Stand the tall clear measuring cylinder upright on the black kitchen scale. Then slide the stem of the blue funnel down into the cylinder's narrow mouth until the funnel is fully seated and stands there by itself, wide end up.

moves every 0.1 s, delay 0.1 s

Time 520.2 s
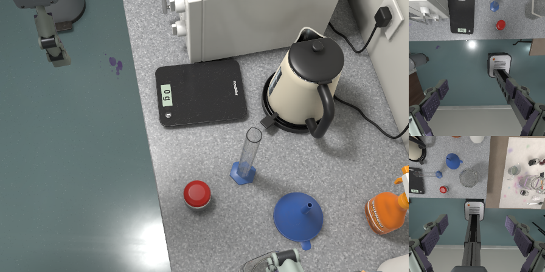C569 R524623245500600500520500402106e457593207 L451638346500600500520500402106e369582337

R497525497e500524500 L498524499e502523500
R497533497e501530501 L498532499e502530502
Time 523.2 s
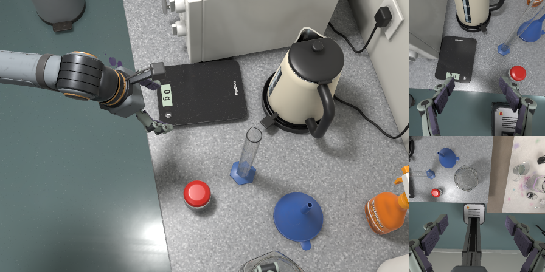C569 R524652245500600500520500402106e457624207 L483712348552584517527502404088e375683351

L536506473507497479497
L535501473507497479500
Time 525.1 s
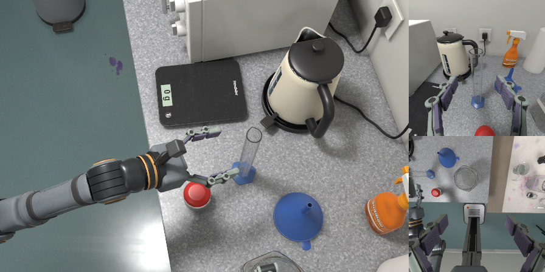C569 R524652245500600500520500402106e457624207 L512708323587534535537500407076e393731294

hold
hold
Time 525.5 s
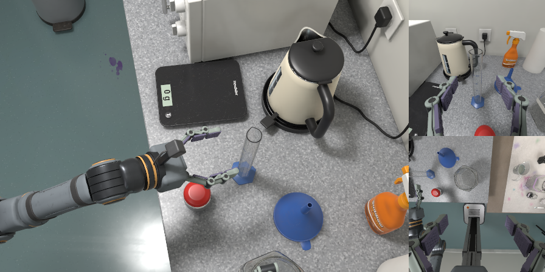C569 R524652245500600500520500402106e457624207 L512708323587534535537500407076e393731294

L509502503500500500497
L519505507
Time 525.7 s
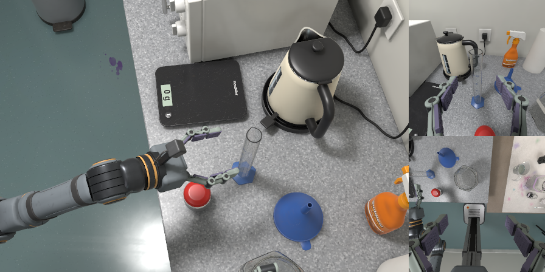C569 R524652245500600500520500402106e457624207 L512708323587534535537500407076e393731294

L526507510
L530509511500500500485
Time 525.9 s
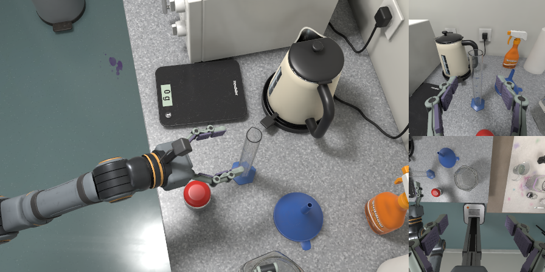C569 R524652245500600500520500402106e457624207 L515709324587534535537500407074e395731294

L529509511500500500479
L523507509
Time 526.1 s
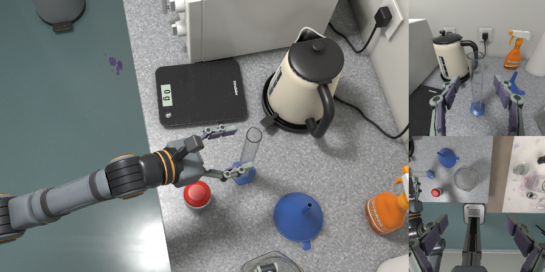C569 R524653245500600500520500402106e457624207 L521711326587535535537500407063e399730295

L515504506
hold
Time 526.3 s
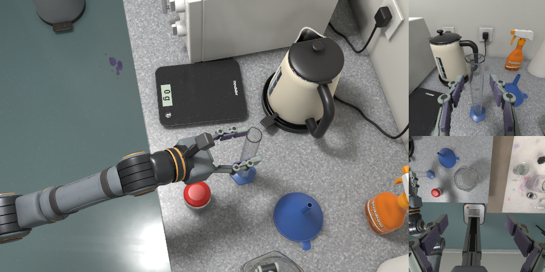C569 R524653245500600500520500402106e457624207 L525712328587535535537500407052e402729295

hold
L500499499
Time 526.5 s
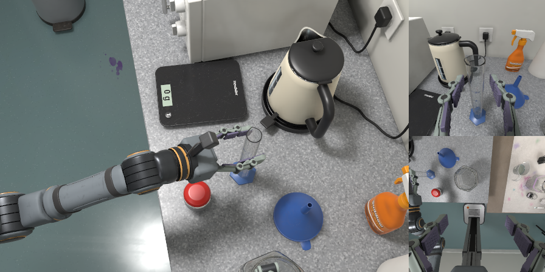C569 R524652245500600500520500402106e457624207 L526713328587535535537500407052e403728295

L500499499500500499460
L500499499500500499460
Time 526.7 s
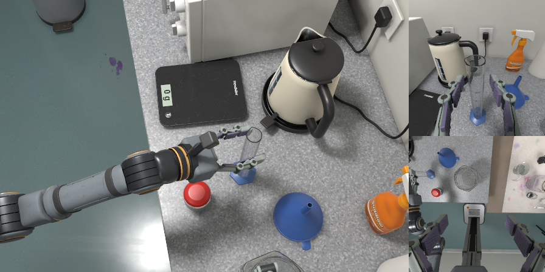C569 R524652245500600500520500402106e457624207 L526713328587534535537500407052e404728295

L500499499500500500460
L499499499500500500460
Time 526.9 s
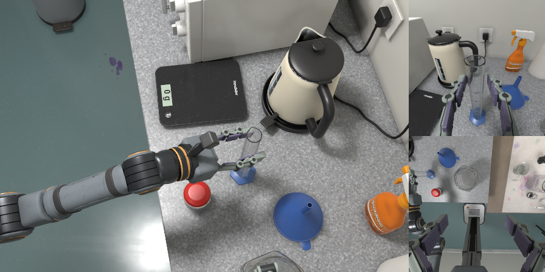C569 R524652245500600500520500402106e457624207 L526713328587534534537500407037e404728295

L499498499500500500469
hold
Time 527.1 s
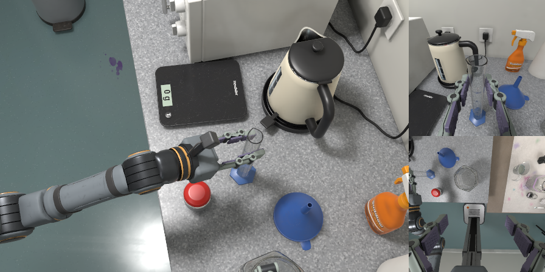C569 R524652245500600500520500402106e457624207 L526713328587534535537500407030e404728295

hold
hold
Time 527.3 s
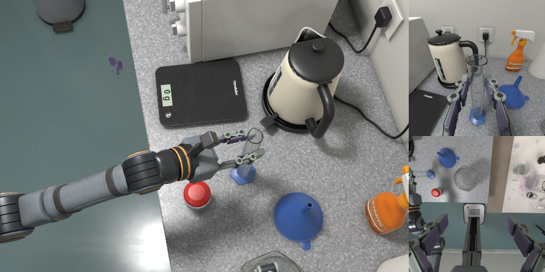C569 R524652245500600500520500402106e457624207 L526713328587534534537500407030e404728295

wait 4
L498494498
L498490499
L497484503501499500500
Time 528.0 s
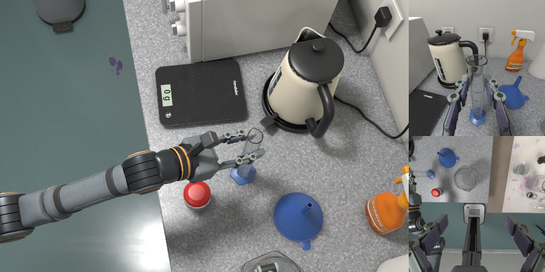C569 R524652245500600500520500402106e457624207 L526713328587534534537500407030e404728295

L495480509501497500500
L491477518500494500500
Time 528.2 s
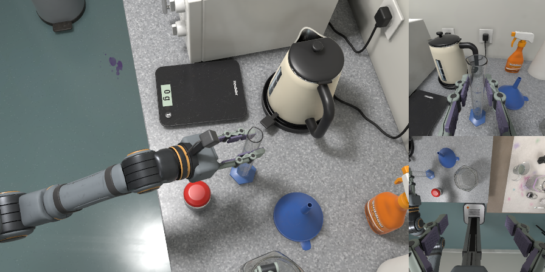C569 R524652245500600500520500402106e457624207 L526711328587534535537500407030e404728296

L487475529500491500500
L483477541500488499500
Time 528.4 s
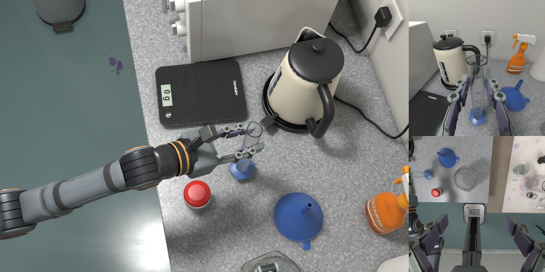C569 R524652245500600500520500402106e457624207 L525708331586534537539500408030e405727298

L479481551500485500500
L476485558500483500500
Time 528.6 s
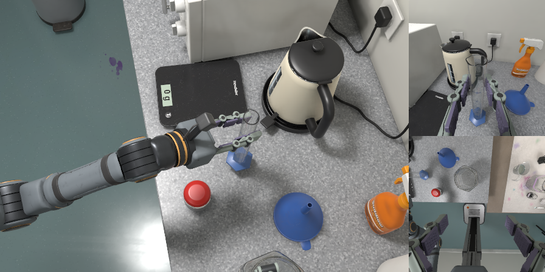C569 R524652245500600500520500402106e457624207 L523704336584534541544500410030e405726302

L474489562501482500500
L473494564501481500500
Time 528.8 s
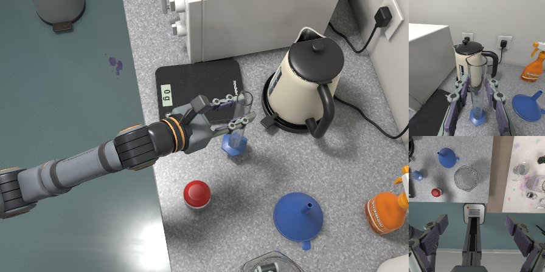C569 R524652245500600500520500402106e457624207 L520702345581535548551500414030e404723309

L473498563501481500500
L473502561501481500500
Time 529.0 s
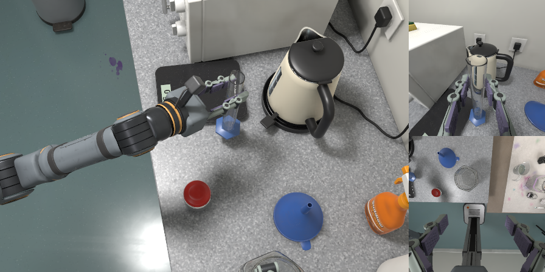C569 R524652245500600500520500402106e457624207 L517701355576534556559500419030e403721315

L475506556501482499500
L478509548500485500500
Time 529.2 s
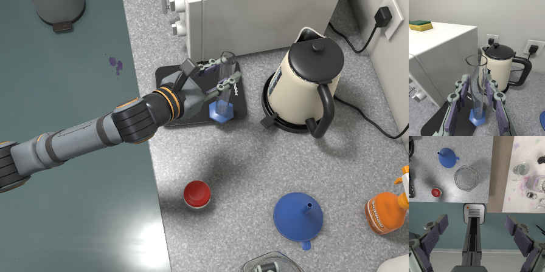C569 R524652245500600500520500402106e457624207 L513701366570534563567500426030e401718320

L482510538500488500500
L488508525500492500500
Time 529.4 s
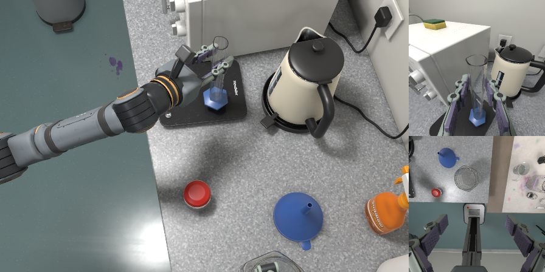C569 R524652245500600500520500402106e457624207 L510702374564534569573500432030e400717323

L492506514
L495504505
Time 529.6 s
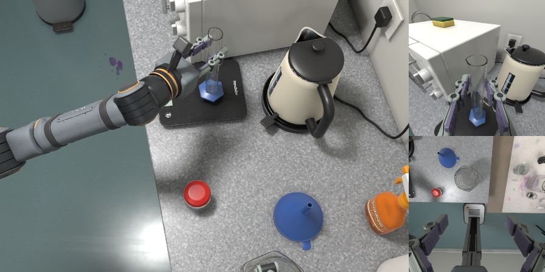C569 R524652245500600500520500402106e457624207 L508704380560534572577500436030e399715325

hold
L498500499500499500500
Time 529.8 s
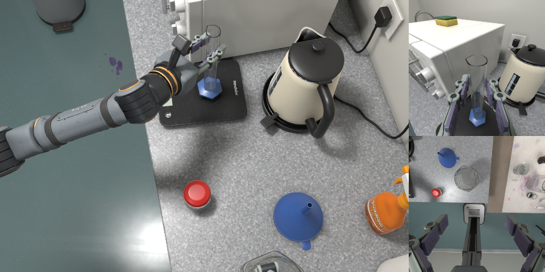C569 R524652245500600500520500402106e457624207 L507705381559534573578500437030e398715325

hold
L499498499
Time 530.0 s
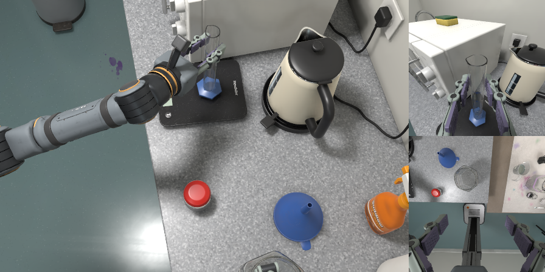C569 R524652245500600500520500402106e457624207 L507706381559534573578500437030e398715325

hold
hold
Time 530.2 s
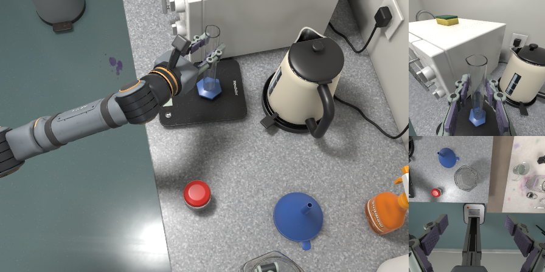C569 R524652245500600500520500402106e457624207 L507706381558534574578500438030e398715325

L499499498
L499501498
L499503498
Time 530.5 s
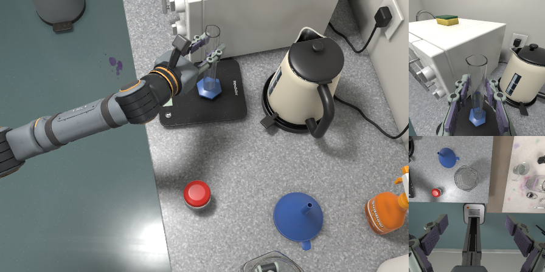C569 R524652245500600500520500402106e457624207 L507706381558534574578500438030e399715325

L499505499
L499505499
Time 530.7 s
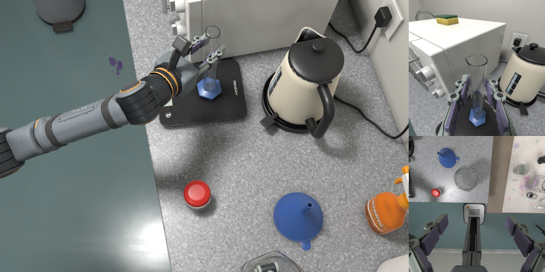C569 R524652245500600500520500402106e457624207 L507706381558534574578500438030e398716325

L498504499500500500528
hold
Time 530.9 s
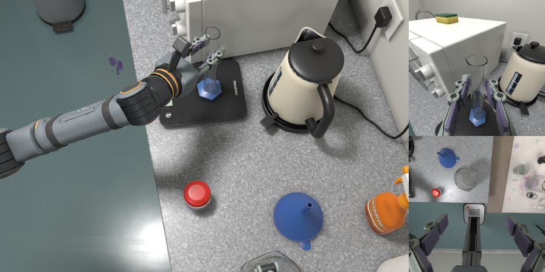C569 R524652245500600500520500402106e457624207 L507708381558534574578500438030e398716325

hold
hold
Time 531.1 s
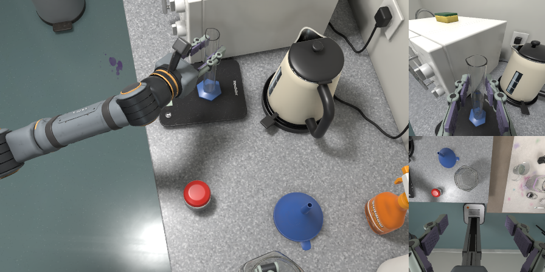C569 R524652245500600500520500402106e457624207 L507708381558534574578500438035e398716325

L499499498
hold
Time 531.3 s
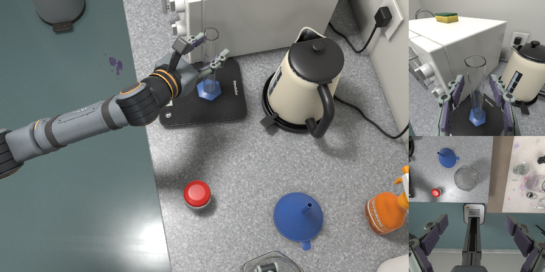C569 R524652245500600500520500402106e457624207 L507708381558534574578500438058e398716325

hold
hold
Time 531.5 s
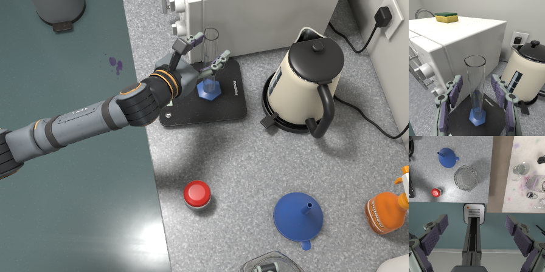C569 R524652245500600500520500402106e457624207 L507708381558534574578500438058e398716325

hold
L496498495
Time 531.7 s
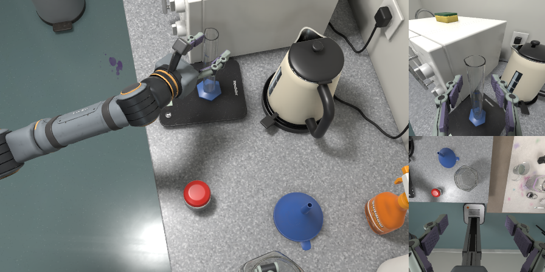C569 R524652245500600500520500402106e457624207 L507708381558534574578500438058e398716324

L492497490500500500508
L486497482
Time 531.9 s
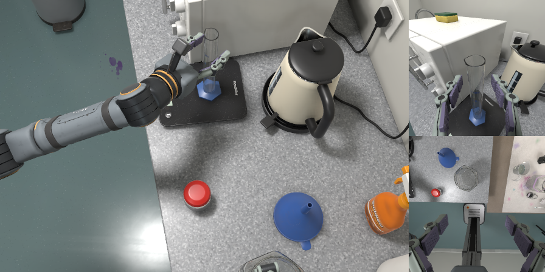C569 R524652245500600500520500402106e457624207 L506708381558534574578500438058e398716324

L481496474501500500512
L480497465501502500500
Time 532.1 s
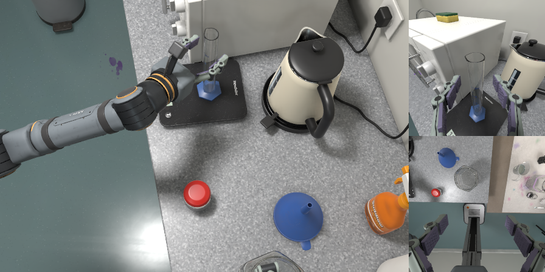C569 R524652245500600500520500402106e457624207 L504708378558534573578500438070e396717325

L483498457501504500500
L493500451500507499500
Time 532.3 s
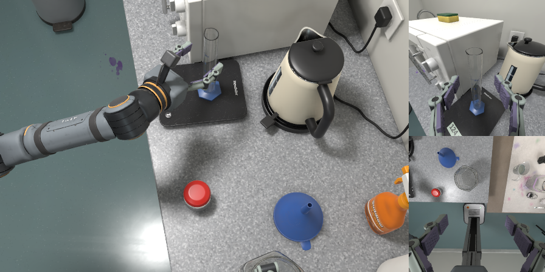C569 R524652245500600500520500402106e457624207 L501708373559534573578500437070e393718324

L505503447500510499491
L519506444501514499500
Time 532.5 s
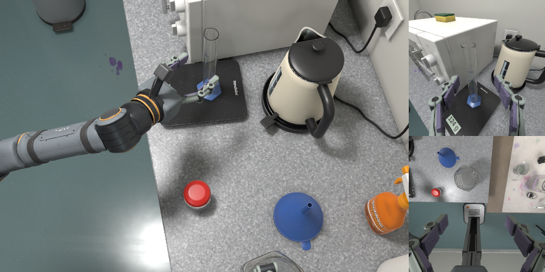C569 R524652245500600500520500402106e457624207 L500708366562533571575500434070e390720322

L530508442501517498486
L537510441501519498500
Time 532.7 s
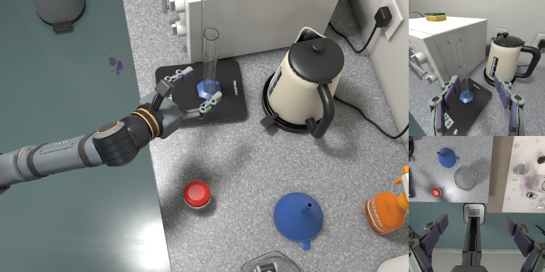C569 R524652245500600500520500402106e457624207 L503709357567533566570500429066e390724316

L540512440501520498493
L541513440501520498500
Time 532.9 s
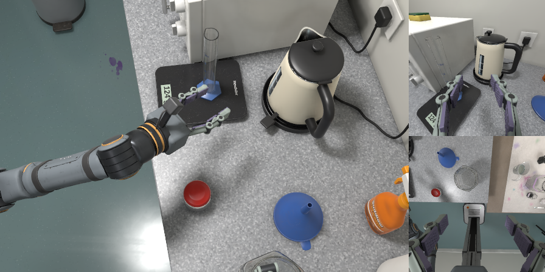C569 R524653245500600500520500402106e457624207 L508711348574532559563500422055e392727308

L541514440501520497500
L541516440501520497500
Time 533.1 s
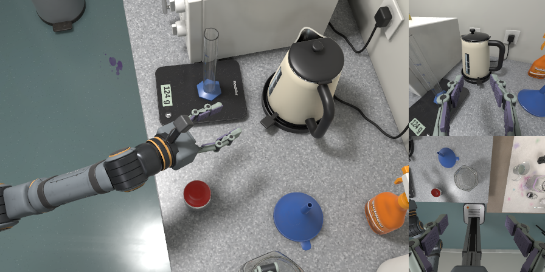C569 R524652245500600500520500402106e457624207 L515713339580531552555500416054e395729300

L541518440501521497500
L540521442501520498500
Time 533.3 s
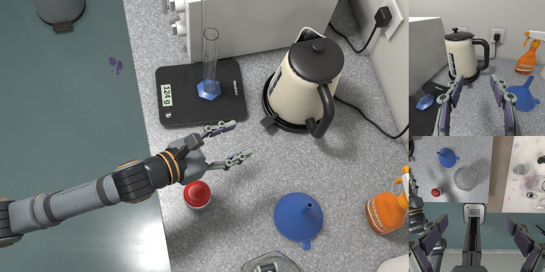C569 R524652245500600500520500402106e457624207 L521716329585530543546499411054e398730293

L538525444501520498500
L536531447501519498500
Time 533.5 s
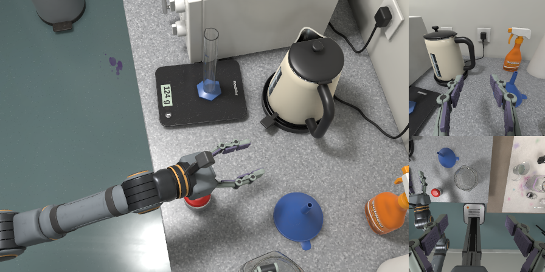C569 R524652245500600500520500402106e457624207 L527719320589529534536500407054e400731287

L533535451501517498500
L528537457501515498500
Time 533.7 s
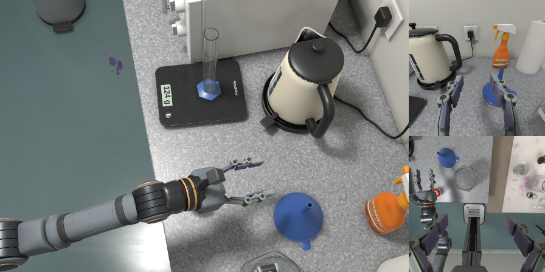C569 R524652245500600500520500402106e457624207 L533724312593528526527500404054e402730282

L523535464500513498500
L517528472500510499500
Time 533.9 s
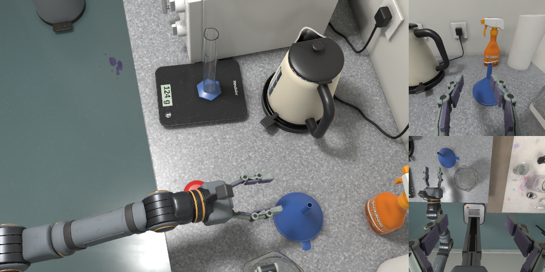C569 R524652245500600500520500402106e457624207 L537730305595527519519500402054e404730279

L511521480500507499500
L506512488
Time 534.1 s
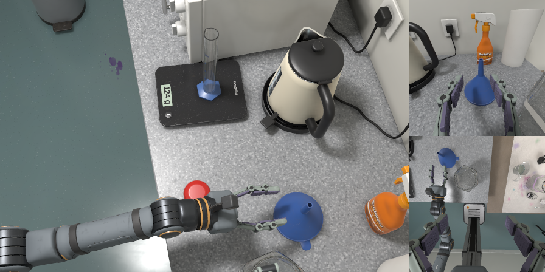C569 R524652245500600500520500402106e457624207 L540735301596526514514500401054e406729278

L502506494
hold
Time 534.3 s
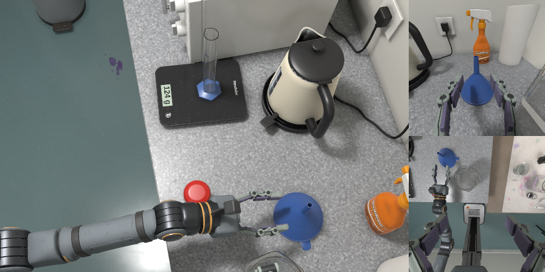C569 R524652245500600500520500402106e457624207 L541737299596526512512500401054e406729278

hold
hold
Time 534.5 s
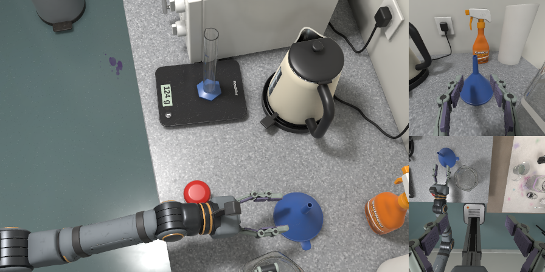C569 R524652245500600500520500402106e457624207 L541737299596525512512500401054e406729278

hold
hold
L499499500
L500500500
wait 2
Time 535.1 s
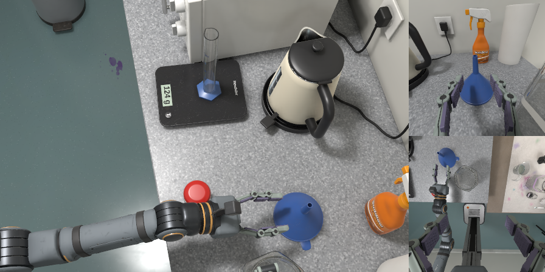C569 R524652245500600500520500402106e457624207 L541738299596526512512500401054e406729278

hold
hold
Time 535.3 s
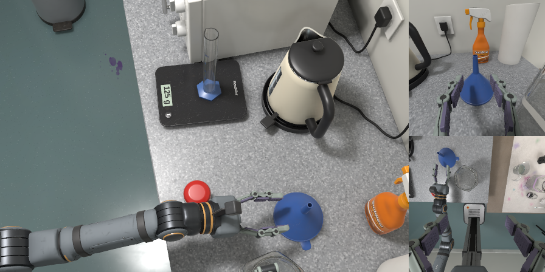C569 R524652245500600500520500402106e457624207 L542738299596526512512500401054e407729278

L503499500
L509501501
L520503503
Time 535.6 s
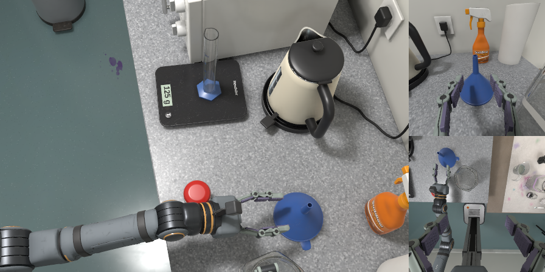C569 R524652245500600500520500402106e457624207 L542738299596526511512500401054e407729278

L528505504500501500491
L532505505
